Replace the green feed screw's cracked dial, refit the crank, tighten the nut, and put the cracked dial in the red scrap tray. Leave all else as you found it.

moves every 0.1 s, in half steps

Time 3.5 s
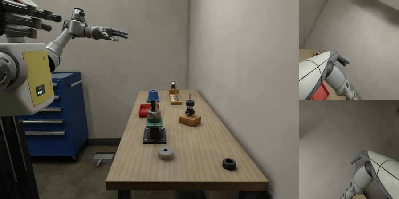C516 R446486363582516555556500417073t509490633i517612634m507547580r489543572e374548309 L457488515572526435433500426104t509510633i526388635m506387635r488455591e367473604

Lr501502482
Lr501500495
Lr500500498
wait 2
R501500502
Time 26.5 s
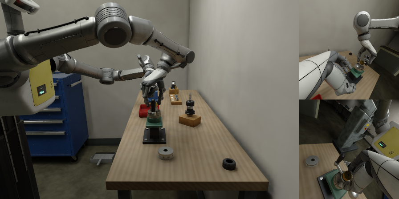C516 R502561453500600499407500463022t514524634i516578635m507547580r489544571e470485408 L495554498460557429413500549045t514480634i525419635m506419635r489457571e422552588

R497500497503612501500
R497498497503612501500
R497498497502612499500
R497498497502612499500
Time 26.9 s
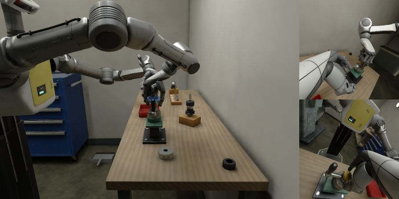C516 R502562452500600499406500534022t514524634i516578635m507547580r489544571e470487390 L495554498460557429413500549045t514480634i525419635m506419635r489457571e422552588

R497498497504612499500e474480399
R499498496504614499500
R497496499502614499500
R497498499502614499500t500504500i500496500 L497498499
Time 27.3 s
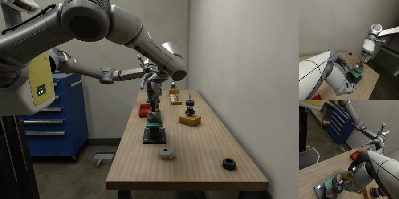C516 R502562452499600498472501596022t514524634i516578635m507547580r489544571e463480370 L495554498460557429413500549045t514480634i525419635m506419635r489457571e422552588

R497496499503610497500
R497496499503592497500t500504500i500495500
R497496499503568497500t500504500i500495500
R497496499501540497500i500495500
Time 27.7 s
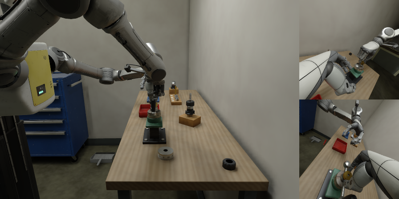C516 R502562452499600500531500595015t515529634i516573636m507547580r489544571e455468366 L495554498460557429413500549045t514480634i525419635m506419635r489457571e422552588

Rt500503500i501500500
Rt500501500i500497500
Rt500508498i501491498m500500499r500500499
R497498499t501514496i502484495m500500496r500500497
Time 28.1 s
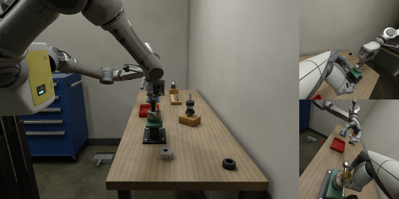C516 R502561452500600500534500594013t515530634i516572636m507547579r489544570e454466366 L495554498460557429413500549045t514480634i525419635m506419635r489457571e422552588

Rt501516495i502482494
R497498499500502500500t501516496m500500497r500500497
R496498501t501517495m500500497r500500497
R496498501500500500500t501517495i503483495m500500497r500500497
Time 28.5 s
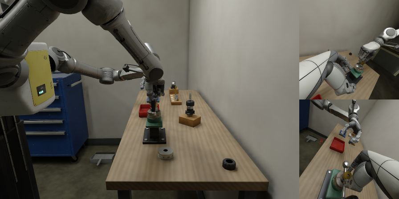C516 R502562452500600500535500594012t515530634i516570635m507547575r489544567e455465367 L495554498460557429413500549045t514480634i525419635m506419635r489457571e422552588

Rt502517495m500500497r500500497
Rt501517495m500500497r500501497
Rt501517495m500500497r500501497
R497498499500492500500t501517495m500500497r500501497
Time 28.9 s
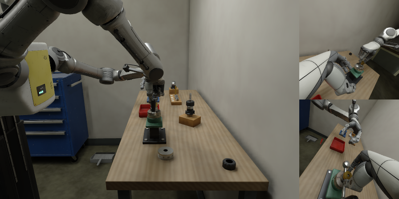C516 R502561452500600500534500594012t515530634i517570635m507547571r489545562e455465367 L495554498460557429413500549045t514480634i525419635m506419635r489457571e422552588

R497498499500470500500t501517495m500500497r500501498
R496498501500444500500t501517495m500501498
R498498501500416500500t501517495r500501499e534568505
R498498501500398500500t501517495
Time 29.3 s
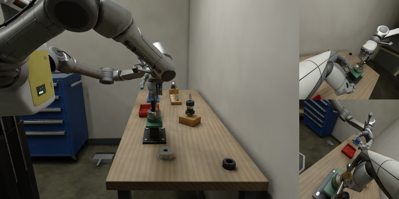C516 R502561452500600499496501600013t515530634i517570635m507548568r489546561e459475365 L495554498460557429413500549045t514480634i525419635m506419635r489457571e422552588

R498498501503390501500t501517495
R498498501501388502500t501517495
R498498501500388500500t501517495
R496498501498388501500t501517495e534530611
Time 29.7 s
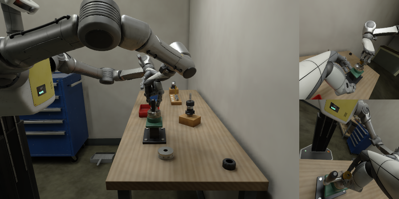C516 R502561452500600501418500557013t515530634i517570635m507548568r489546560e468486379 L495554498460557429413500549045t514480634i525419635m506419635r489457571e422552588

R496498501498388501500t501517495
R496498501497388499500t501517495i502484495
R496498501497388499500t501517495
R496498501497388499500t501517495e501492596
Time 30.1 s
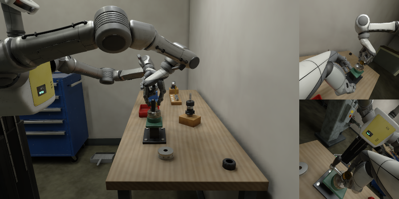C516 R502561452500600501402500478013t515530634i516570635m507548568r489546560e471489400 L495554498460557429413500549045t514480634i525419635m506419635r489457571e422552588

R496498501497388499500t502517495
R496498501497388499500t502517495
R496498501497388499500t502517495
R496498501499388498500t502517495
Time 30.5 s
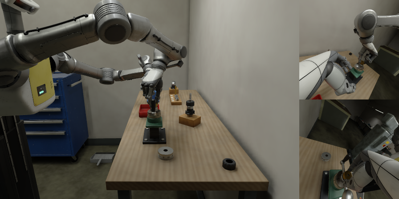C516 R502561452499600501450500413012t515531634i516571635m507548568r489546560e469482411 L495554498460557429413500549045t514480634i525419635m506419635r489457571e422552588

R496498499499388498500t502516496e480446514
R496496499499388498500t502516496i503483495
R496496499499386498500t501516496
R497498499501386497500t501516496
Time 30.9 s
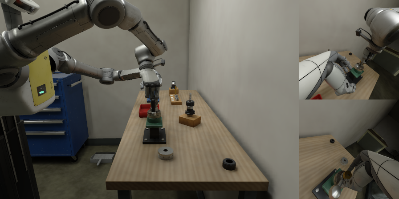C516 R502561453499600500520500402012t515532634i517571635m507548568r489546560e465471409 L495554498460557429413500549045t514480634i525419635m506419635r489457571e422552588

R497498499501388497500t501515496
R497498499501388497500t501515496i502482495e482464438
R497498499502386499500t501516496
R497498499502388499500t501516496
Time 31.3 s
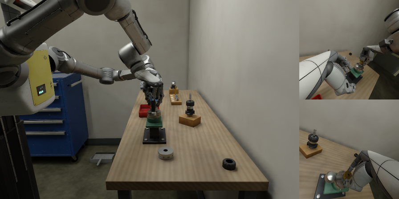C516 R502561453499600499591500458012t515531634i516571635m507548568r489546560e461463396 L495554498460557429413500549045t514480634i525419635m506419635r489457571e422552588

R497498499502388499500t501516496
R496498499502388499500t501516495e481510396
R496500499503390501500t502517495
R496500499503400501500t501511497i502489497e484524421
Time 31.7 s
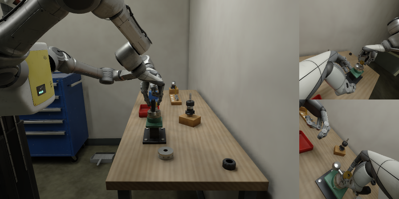C516 R502561453499600499596501529012t515531634i516571636m507548568r489546560e457464374 L495554498460557429413500549045t514480634i525419635m506419635r489457571e422552588

R497498499503420501500t500502500i500497500
R498498501504452499500t500499500i500500499
R498500501504498501500t500499500i500500499e501498502
R496500499501542502500i500501500e504480535
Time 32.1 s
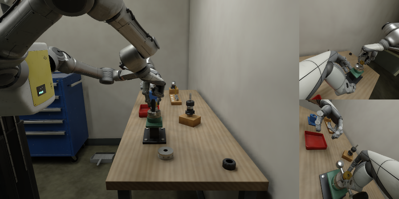C516 R502561452499600500582501557015t515529634i516572635m507548568r489546560e455466367 L495554498460557429413500549045t514480634i525419635m506419635r489457571e422552588

R496498501500578500500t500499500e515486554
R498498501499600498500t499497500i500503500
R500498500499610498500t499495500i500505500m500499504r500498504
R499498498497612499500i500505500m500498507r500497507e523494611
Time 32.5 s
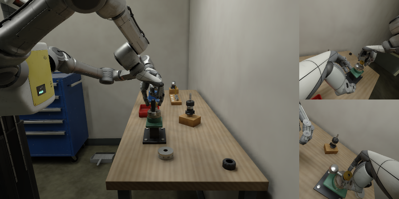C516 R502561453499600501600501498019t515526634i516576635m507548569r489546561e459463381 L495554498460557429413500549045t514480634i525419635m506419635r489457571e422552588

R497496499497614499500i501502500m499498508r500497507
R497498499497614499500m499500507r500499506
R497498499498614501500i500499500r500500504
R497500497498614501500r500501503e521538580
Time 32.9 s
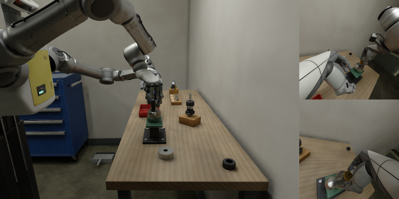C516 R502561453500600501557501418022t514524634i516578636m507547578r489543570e463466401 L495554498460557429413500549045t514480634i525419635m506419635r489457571e422552588

R497500497498614501500m500500502e516538573
R497498499498612501500
R497498499498612501500e519554542
R497500497498612501500
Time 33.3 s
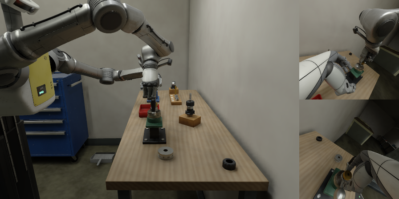C516 R502561453500600500478500402022t514524634i516578636m507546580r489544571e466474412 L495554498460557429413500549045t514480634i525419635m506419635r489457571e422552588

R497500497500612500500
R497498497501612502500
R497498497501612502500e517550477
R497498497500612500500
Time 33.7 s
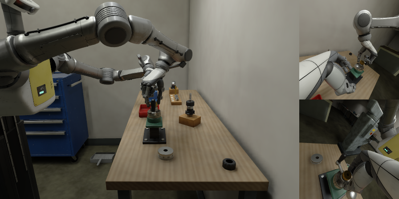C516 R502561453500600500413500450022t514524634i516578636m507546580r489544571e470484410 L495554498460557429413500549045t514480634i525419635m506419635r489457571e422552588

R497498497500612500500
R496500495503612501500
R498500494503612501500
R499498496502612499500
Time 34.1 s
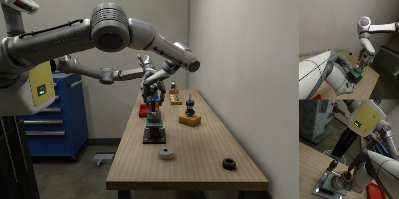C516 R502561453500600499402500520022t514524634i516578636m507546580r489544571e471488394 L495554498460557429413500549045t514480634i525419635m506419635r489457571e422552588

R497498497502614499500
R495496498502614499500
R497496497504612499500
R497496497504612499500t500502500i500497500
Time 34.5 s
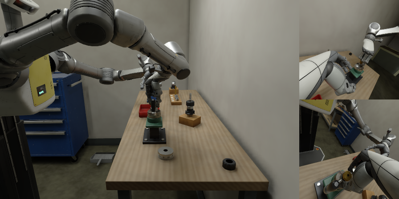C516 R502562453500600499458501591022t514524634i516578636m507546580r489544571e465483373 L495554498460557429413500549045t514480634i525419635m506419635r489457571e422552588

R497496497502614499500t501505500i500494500e457448441
R496496499502608499500i500494500
R496496501504586499500t501505500i500494500
R497496499504560499500t501504500i500494500
